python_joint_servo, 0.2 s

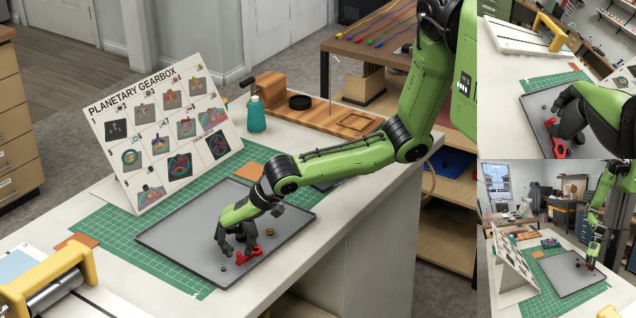R joints -3 19 93 -58 33, 463 -318 43, -1 0 -100, 90 -44 -1, 24, tips 15 27 125, 24 66 125, 6 67 125, -10 40 66. Torso joints 907. Base. Camera 782 934 1060, -22 -83 -52, -95 29 -6
arm.servo_j([-0.060, 0.333, 1.630, -1.009, 0.576])
arm.gripper.move(0.024)
arm.move_thumb(0.015, 0.027, 0.125)
arm.move_index(0.024, 0.066, 0.125)
arm.move_middle(0.006, 0.067, 0.125)
arm.move_ring(-0.010, 0.040, 0.066)
torso.move(0.907)
base.move(0.000, 0.000, 0.000)

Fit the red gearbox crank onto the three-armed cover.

arm.servo_j([-0.057, 0.326, 1.595, -0.971, 0.564])
arm.gripper.move(0.025)
arm.move_thumb(0.015, 0.027, 0.124)
arm.move_index(0.024, 0.067, 0.125)
